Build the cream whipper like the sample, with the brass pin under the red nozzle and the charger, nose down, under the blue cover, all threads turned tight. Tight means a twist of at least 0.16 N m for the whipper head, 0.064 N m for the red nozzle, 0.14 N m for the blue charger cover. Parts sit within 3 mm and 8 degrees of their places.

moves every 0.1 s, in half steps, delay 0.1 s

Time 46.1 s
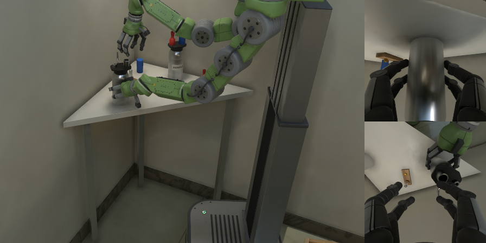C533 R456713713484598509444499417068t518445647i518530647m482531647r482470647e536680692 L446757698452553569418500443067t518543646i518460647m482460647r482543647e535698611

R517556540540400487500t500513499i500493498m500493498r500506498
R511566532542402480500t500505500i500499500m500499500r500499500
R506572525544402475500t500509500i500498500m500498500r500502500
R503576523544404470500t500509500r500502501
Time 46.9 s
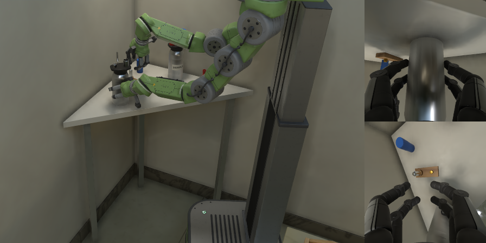C533 R460739728481591536575537445038t518464646i518519647m482519647r482481647e547689689 L446757698452554569418500443067t518543646i518460647m482460647r482543647e535698611

R514548513549410468500t500512500
R519534509551414472500t500505499i500493498m500492498r500508498
R524526510553418477500t500513495i500479491m500478491r500522491
R524522510556422478500t500503500i500501500m500501500r500499500
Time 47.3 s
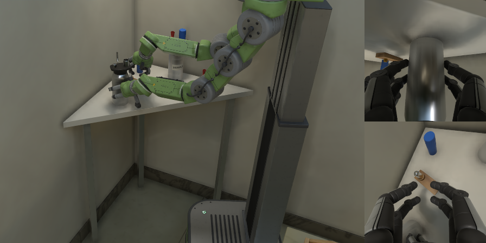C533 R462750732473581552596524514024t518478646i518517646m482518646r482482646e555693687 L446757698452553569418500443067t518543646i518460647m482460647r482543647e535698611

R514526513546442485500t500504499i500498499m500498499r500502499
R501530517527468493500t500498503i500512505m500511504r500488504
R495524513512488497500
hold
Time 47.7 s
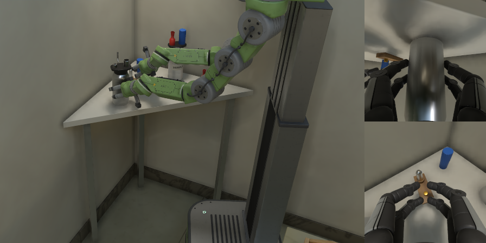C533 R464756736458567561582501557015t518482646i518514645m482514645r482486645e564696685 L446757698452553569418500443067t518543646i518460647m482460647r482543647e535698611

Rm500503501
R504498498r500499500
Ri500501500
R501502502
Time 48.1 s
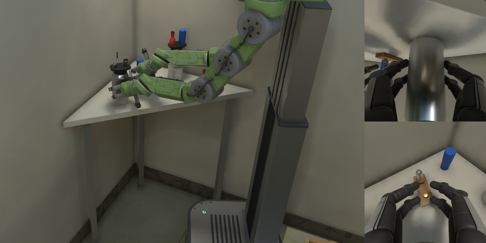C533 R463756737458567561582501557020t518482647i518518647m482518647r482481646e564696685 L446757698452554569418500443067t518543646i518460647m482460647r482543647e535698611

R497506503
R492514508502498499500
R492520512
R494518511
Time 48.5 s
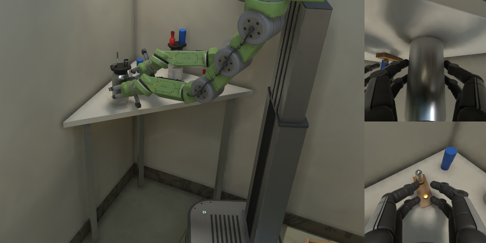C533 R463758738457567561582500557021t518482647i518518647m482518647r482481646e563696686 L446757698452553569418500443067t518543646i518460647m482460647r482543647e535698611

R495514509
R497508503
hold
hold
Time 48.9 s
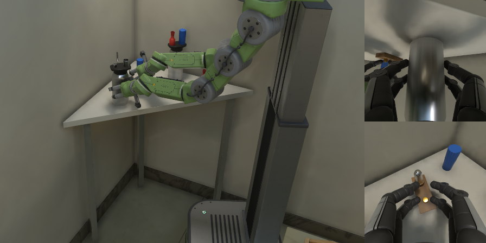C533 R461762740457567561582500558021t518482647i518518647m482518647r482481646e560697686 L446757698452554569418500443067t518543646i518460647m482460647r482543647e535698611

hold
Rt500505500i500495500m500496500r500503500
R503498497t500506500i500494500m500495500r500504500
Rt500506500m500495500r500504500
Ri500496500m500495500r500504500
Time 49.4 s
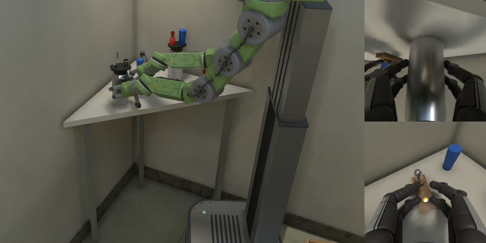C533 R461762740457567561582500558012t518486647i518514647m482515647r482484646e560697686 L446757698452553569418500443067t518543646i518460647m482460647r482543647e535698611

Rt500502500m500497500r500504500
Rt500504499i500494498m500495498r500505499
Rt500501500i500499500m500498500r500503500
Rm500498499r500503500
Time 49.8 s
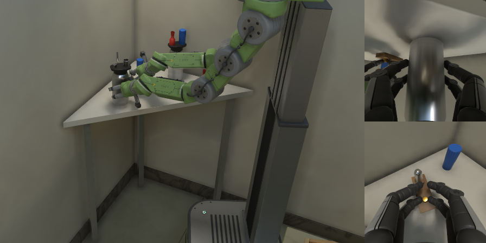C533 R461762740457567561582500558005t518489647i518511647m482512647r482486647e560697686 L446757698452553569418500443067t518543646i518460647m482460647r482543647e535698611

R502496499r500504500
R502486499t500499500i500501500
R503470497m500497499r500505499
R498440486499494498500
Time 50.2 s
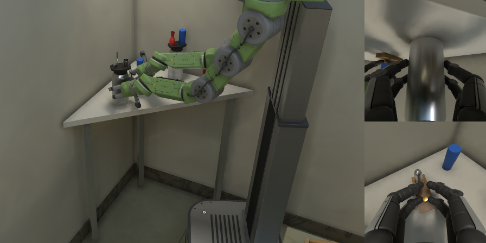C533 R461760740457567561582500558005t518489647i518511647m482513647r482487648e561697686 L446757698452553569418500443067t518543646i518460647m482460647r482543647e535698611

R491412473496484495500m500496499r500505498
R484392463494476492500m500495499
R484384457493472490500
R482380453493470490500m500494498r500505498
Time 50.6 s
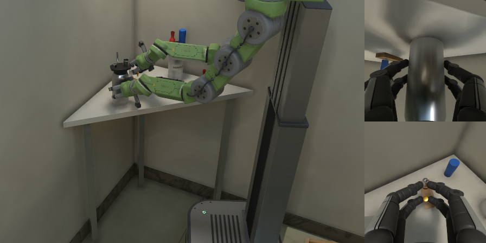C533 R459746735454570555576499565006t518489647i518511647m482513647r482488647e564693686 L446757698452553569418500443067t518543646i518460647m482460647r482543647e535698611

R480380452493468490500
R474384450494466492500m500494497
R470388445494464492500m500493497e471456504 Le500502500
R460400437492462491500
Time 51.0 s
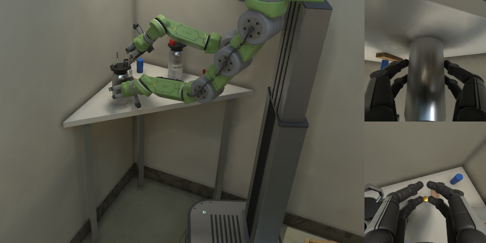C533 R454719724447576539557497582006t518489647i518511647m482513647r482488647e561684686 L446757698452553569418500443067t518543646i518460647m482460647r482543647e535698611

R452418427490462491500r500506497
R442452416491460493500m500493497e441486505
R446486410492460501500e459504500
R484510411502462519500m500492497 Le500498500
